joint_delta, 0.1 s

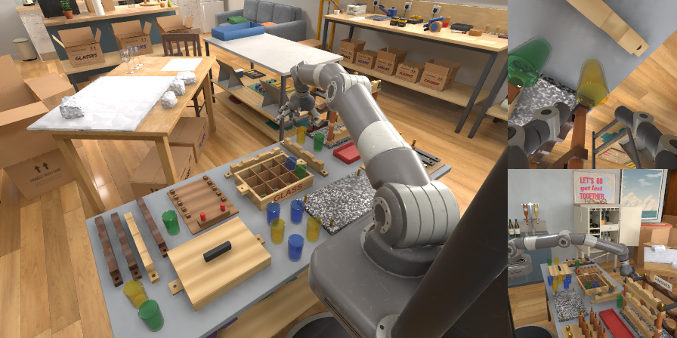R joints 30 73 12 35 -43 68 -68, 799 -417 122, 19 -27 -95, 85 53 2, 56, tips 0 -40 175, 30 124 157, 0 39 178, -30 124 157. Torso joints 796. Base. Camera -80 447 784, 66 -43 -62, -56 -82 -3

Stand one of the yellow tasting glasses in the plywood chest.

R500516501502505479511501t500499500i500500500m500500500r500499501 B500500500
